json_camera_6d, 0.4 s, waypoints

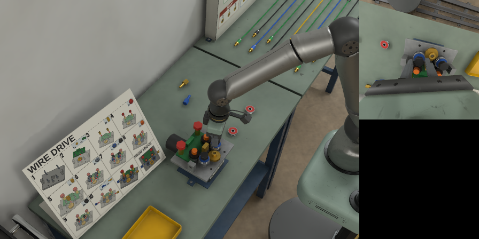R 122 63 1369, 1 63 78, -30 74 -60, 32. Base. Camera 1249, -1 -63 -78
{"arm": {"position": [0.122, 0.063, 1.369], "rotation": [0.954, 0.225, -0.197, -0.299, 0.744, -0.598], "gripper": 0.032}, "base": [0.000, 0.000, 0.000]}

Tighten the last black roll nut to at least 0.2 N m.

{"arm": {"position": [0.122, 0.063, 1.369], "rotation": [0.997, 0.052, -0.058, -0.077, 0.776, -0.627], "gripper": 0.000}, "base": [0.000, 0.000, 0.000]}
